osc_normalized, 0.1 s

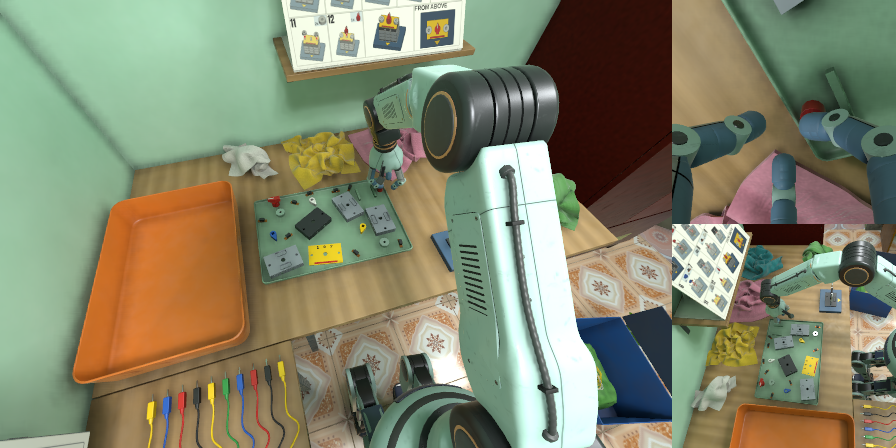R 573 -58 33, 1 -20 -98, 81 57 -11, 28, tips 0 -23 146, 18 10 146, -20 11 147. Base. Camera 47 197 633, 55 -10 -83, -18 -98 0

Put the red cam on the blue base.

[-0.014, 0.006, 0.002, 0.000, 0.000, 0.000, 0.58, 0.000, 0.000, 0.000, 0.000, 0.000, 0.000, 0.000, 0.000, 0.000, 0.000, 0.000, 0.000]
